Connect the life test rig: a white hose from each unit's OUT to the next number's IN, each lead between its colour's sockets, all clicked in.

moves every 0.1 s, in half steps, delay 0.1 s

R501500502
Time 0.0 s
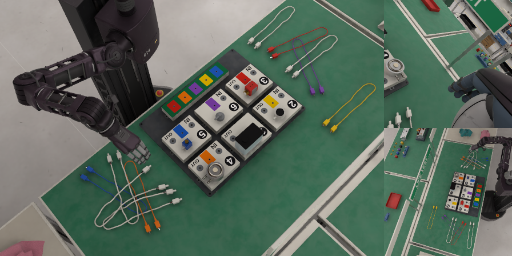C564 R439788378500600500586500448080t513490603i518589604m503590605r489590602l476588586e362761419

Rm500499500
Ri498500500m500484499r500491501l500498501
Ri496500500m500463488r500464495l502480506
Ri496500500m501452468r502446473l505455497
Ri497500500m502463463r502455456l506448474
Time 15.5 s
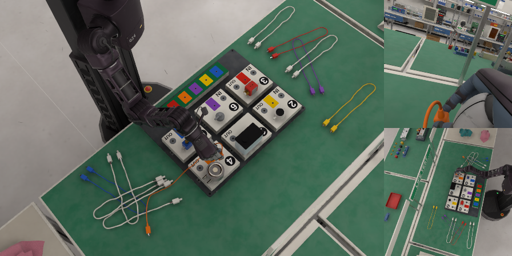C564 R506831389552585499533478408005t513527604i513551605m506538552r491536547l482535543e430842440

R470530523522530483500e381468402
R460552522527536482500e389462418
R461566524527534482500e414472452
R475570517517524489500e446494488
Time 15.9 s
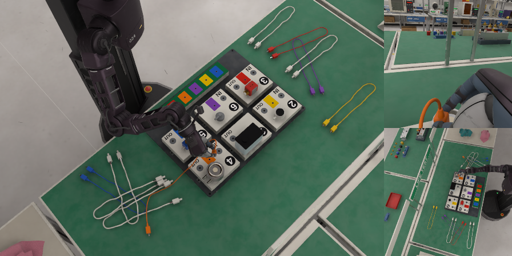C564 R499838394563578499507493401005t514527604i513551605m506538552r491536547l482535543e410838425

R487560509508512494500
R496530505503504498500
hold
R500500500
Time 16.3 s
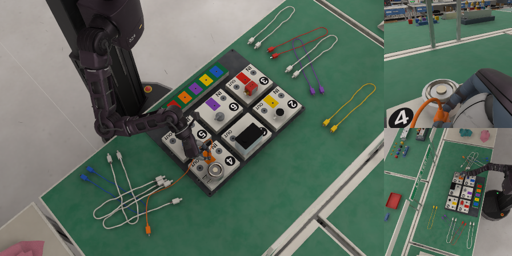C564 R496849396567574498495501400005t514527604i513551605m506538552r491536547l482535543e403839425

hold
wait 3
R501498502
hold
hold
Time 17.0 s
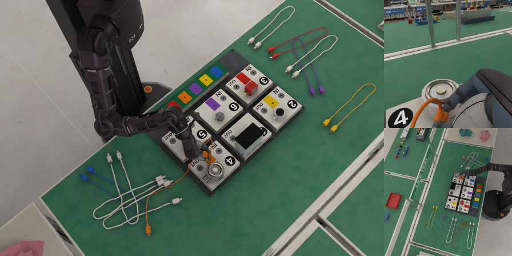C564 R496849396567574498495501400005t514527604i513551605m506538552r491536547l482535543e403839425

R501504502496500498500
R499510503495500496500
R499514503
R499514503
R501512502
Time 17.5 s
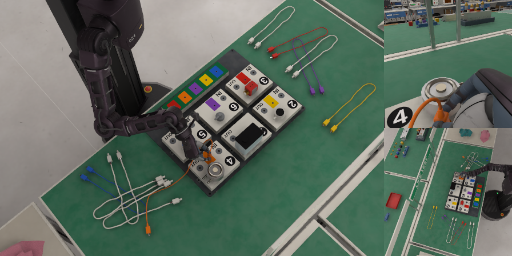C564 R496851396568573496495499400005t514527604i513551605m506538552r491536547l482535543e402840426

R501510502
R499508503
R499508503
Rt499511497
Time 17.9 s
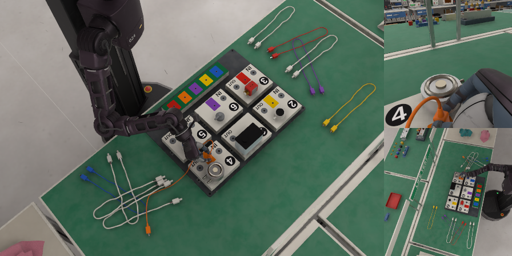C564 R496853396568573496495499400004t515527604i513551605m506538552r491536547l482535543e402840427

R501506502
hold
hold
Rt499514495i502486494
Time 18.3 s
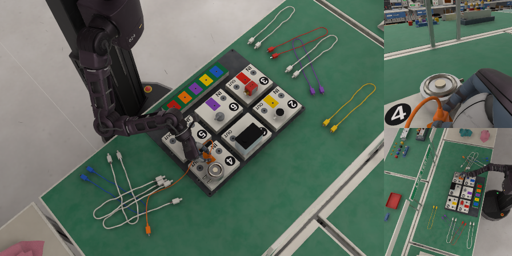C564 R496853396569573496495499400004t515527604i514551605m506538552r491536547l482535543e401841427

R501506502t500518493i503482492
R501512502t500519493i503481492
R499516503
R501520504
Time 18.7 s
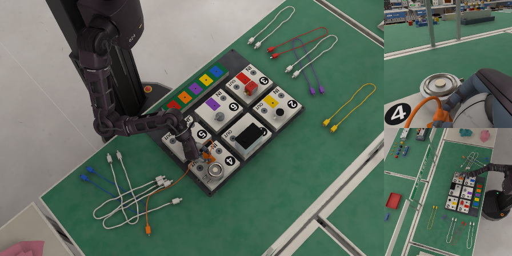C564 R496854396569573496495499400004t515527604i515550605m506538552r491536547l482535543e401841427

R502524503
R501528502
R501530502t499520493
hold
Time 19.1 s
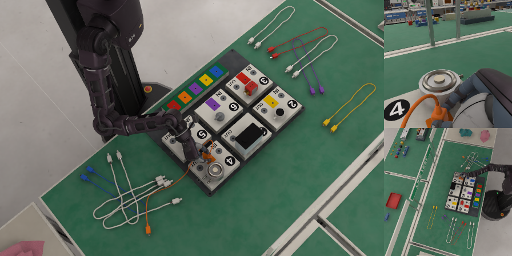C564 R495856396569572496495498400004t515528604i515550605m506538552r491536547l482535543e401841428

R502518503
hold
hold
hold
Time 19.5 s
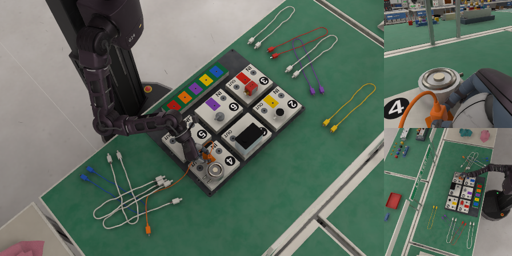C564 R495857396569572496495498400004t516528604i515551605m506538552r491536547l482535543e401842429

R503516501
R500514500
R500518500
R500522500
R503522501
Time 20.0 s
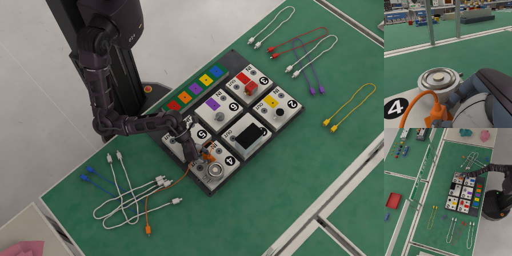C564 R495857396569572496495498400004t516528604i515551605m506538552r491536547l482535543e400842428

hold
hold
R501506502501500502500t498517493i501482492m500500501r500500501
R501498502t498507497i500492497m500499504r500498502l501498502
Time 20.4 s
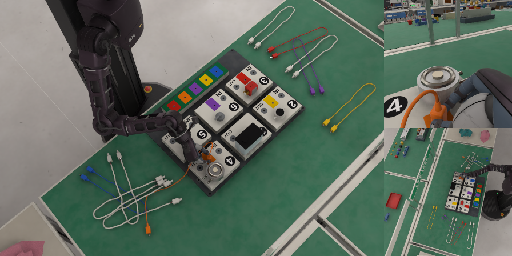C564 R495857396569572496495499400004t516528604i515551605m506538552r491536547l482535543e400842429

Rt497496500i499504500m500500506r500499505l500499504
R497498502500500500500t498492500i499508500m500499505r500498507l500499504e493494493
R483486504t497492500i498509500m500500505l500499503
R467468505m500499504l500500501
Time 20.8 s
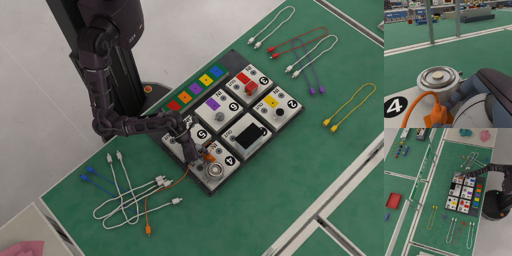C564 R495857396569572496496499400011t514523604i513556605m506537558r491534552l482534547e400841428

R450450505t499498500i499502500m500500502r500500502l500500501
R441434501501496504500m499500502l500500501
R451418487500480517500i500499500e455428436
R468416474498462530500l501500501e463380406
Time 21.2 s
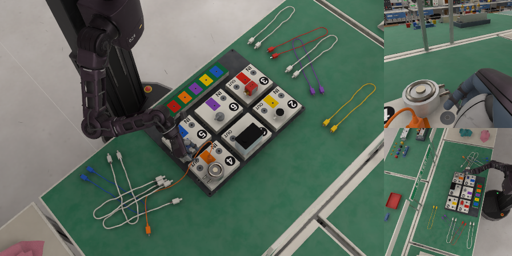C564 R483843395565576500501499400016t512519604i512559605m505537562r491533555l481533548e389833420

R473438460496454537500m500500501l501500501e463358409
R470468452494454541500e466378439
R465486449490454538500l500500501
R463494445489454537500l500500501
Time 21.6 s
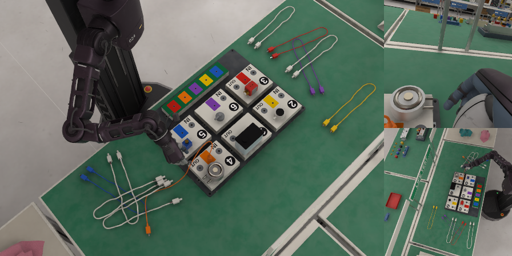C564 R477835387543589512530499405016t512519604i512559605m505537562r492533555l482533549e384812407

R461496442485454534500
R459496439482456534500
R458498437478456532500
R455498436474454530500
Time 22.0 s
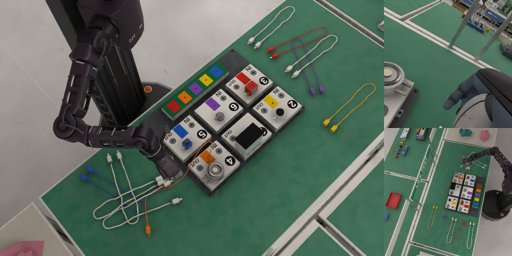C564 R466835372512599509563499423016t512519604i512559605m505537562r492533555l482533550e381799403

R453498438473454528500
R453498438471454525500
R454500439468454524500
R453500440466454521500
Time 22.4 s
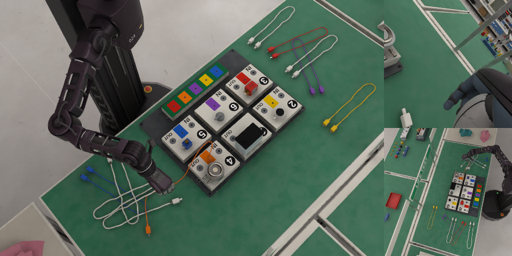C564 R456835357494599488586499449016t512519604i512559605m505537562r492533555l482533550e378794403

R455500444465456519500
R454502446464454515500
R458514451462454511500
R461532456462454509500
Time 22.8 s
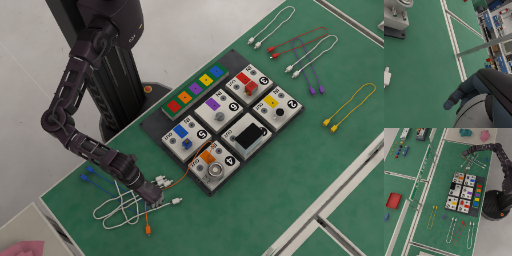C564 R446836344493592461598499480016t512519604i512559605m505537562r492533555l482533550e373789404

R467564462463456506500
R472590469465460502500
R477594477471466500500
R484584484476474500500
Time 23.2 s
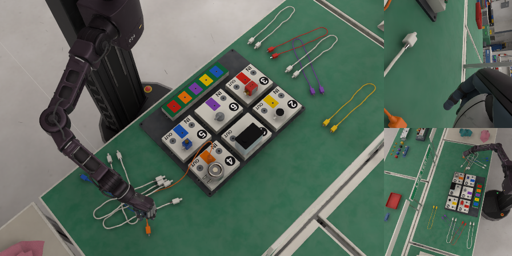C564 R440853336506579439600500510016t512519604i512559605m505537562r492533555l482533550e373795405

R493550493484484498500
hold
R499500503
hold
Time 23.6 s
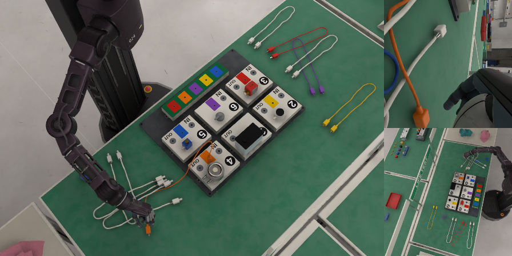C564 R439859335511575435599499516016t512519604i512559605m505537562r492533555l482533550e373802407

R502500503
R502514496498500501500
R503530491
R504534492
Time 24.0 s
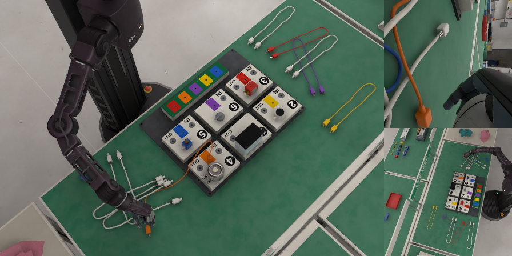C564 R439862333511575434599500517016t512519604i512559605m505537562r492533555l482533550e375806407

R503530498
R501520502
R499508503
R499500503
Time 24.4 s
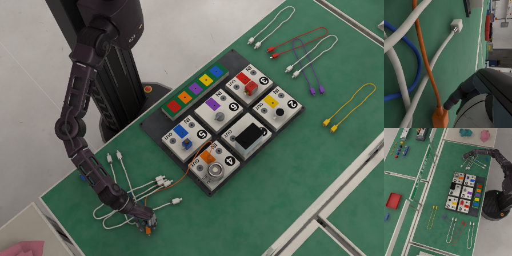C564 R440867333511575434599500517016t512519604i512559605m505537562r492533555l482533550e378811408

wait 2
Rt500503500i500497500
Rt500504500i500496500
Rt500504500i500496500
Rt500504500i500496500
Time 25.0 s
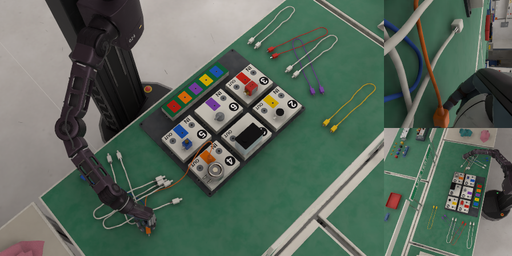C564 R440867333511575434599500517011t512523604i513556605m505537562r492533555l482533550e378811408

Rt500503500i500496500
Rt500503500i500496500
Rt500503500i500496500
Rt500503500i500495500
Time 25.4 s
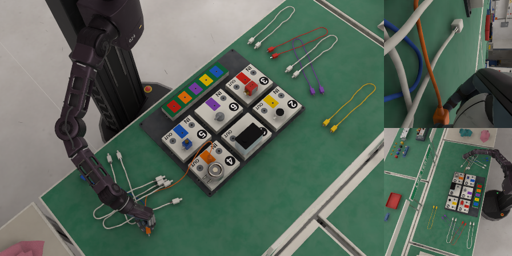C564 R440867333511575434599500517006t512526604i513553605m505537562r492533555l482533550e378811408

Rt500501500i500498500
Rt501506498i501494498m500500499r500500499l500500499
Rt501511497i502490496m500500497r500500497l500500498
Rt501512496i502489496l501500498
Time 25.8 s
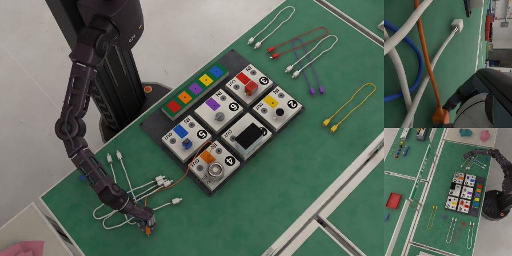C564 R440867333511575434599500517005t513526604i513551605m505537562r492533555l482533549e378811408

Rt501513496i502488496m500500497l501501498
Rm500500497r500500498l501501498
Rr500500498
Rm500500497r500500498l500500498
hold
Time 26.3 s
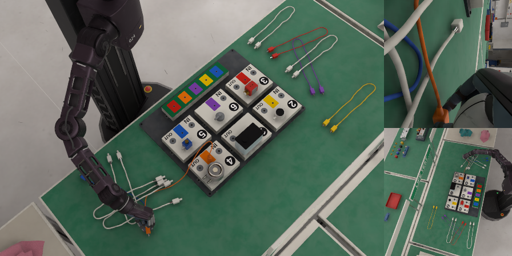C564 R440867333511575434599500516004t512527604i513551605m505537557r492533551l482534546e378811408

Rm500500498r500500498l500500498
R502484503m500500498r500500498
R505464504497500499500
R511442505t502512496m500500498r500501498l500501499
R516424506503498501500
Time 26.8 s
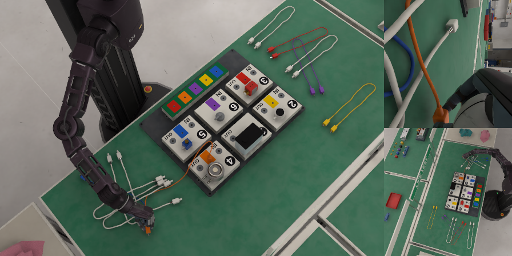C564 R440862333511574434599500516004t512527604i513551605m505537555r492533549l482534544e375805407

R525408505510496501500
R531400506514494500500
R535396505516494502500
R538398506516494502500
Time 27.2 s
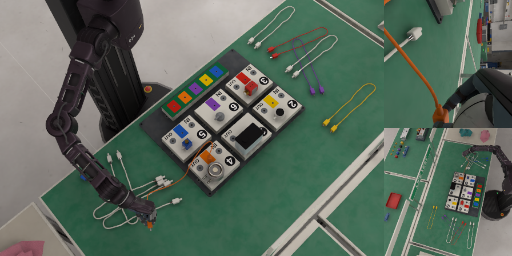C564 R446843334513579440598499519004t513527604i513551605m505537554r492534548l482535543e377796404

R537412504514496503500
R531428503513496501500
R519456504
R508482504
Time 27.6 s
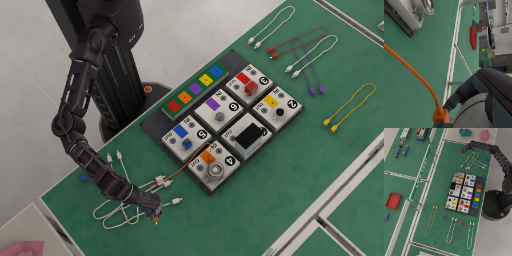C564 R453826335513584448597498522004t513527604i513551605m505537554r492534548l482535543e384795402

hold
hold
hold
hold
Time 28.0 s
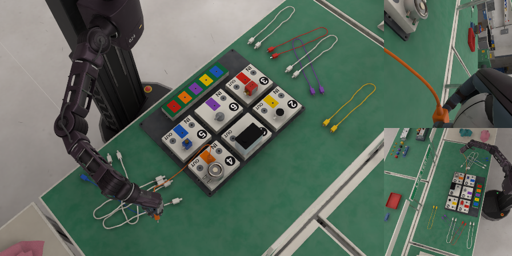C564 R453825335513585448597498523004t513527604i513551605m505537554r492534548l482535543e384795402

hold
R500498507503500501500
R506498530514502503500
R513498559528506505500
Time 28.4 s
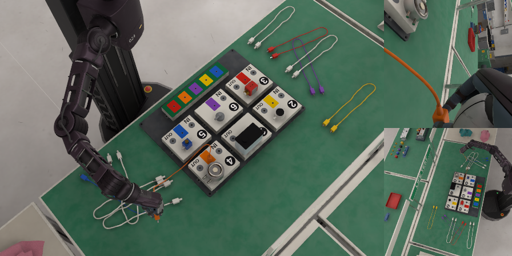C564 R453825335513585449597498523004t513527604i513551605m505537554r492534548l482535543e384795402

R518496587536508507500
R520496605537508509500
R521498616536506507500
R522498618535506505500
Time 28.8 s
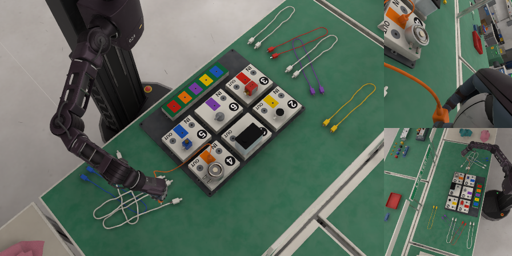C564 R456825352506595469598499517004t513527604i513551605m505537554r492534548l482535543e381792402

R523498620534506504500
R523498620531506503500
R522498618531504503500
R523498617530504502500
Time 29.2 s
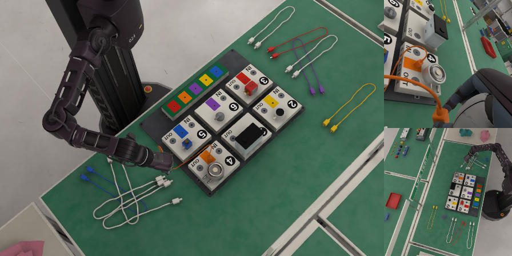C564 R460825378502600491599499512004t513527604i513551605m505537554r492534548l482535543e376789403

R523500617530504502500
R522500618530506502500
R523500620530506502500
R523500617530504502500
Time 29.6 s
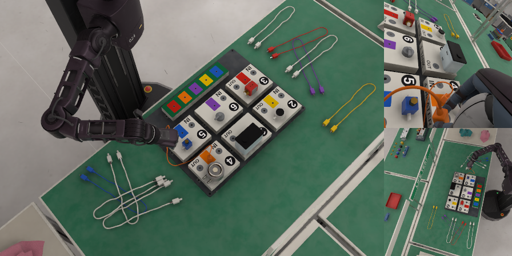C564 R464825406499599515600499508004t513527604i513551605m505537554r492534548l482535543e376790403

R523500617530504502500e519522497
R523500617530506502500
R522500618532506500500
R522506615533506499500
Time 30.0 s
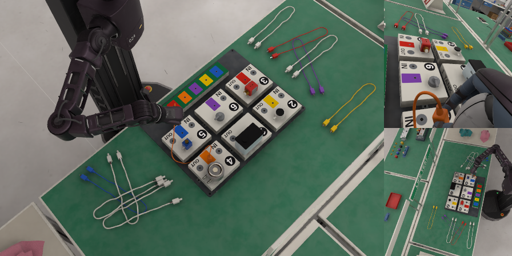C564 R468825432499593536600500504004t513527604i513551605m505537554r492534548l482535543e382796402

R521530606533506499500
R517558593532506500500
R514580578529506500500
R511592567528506498500
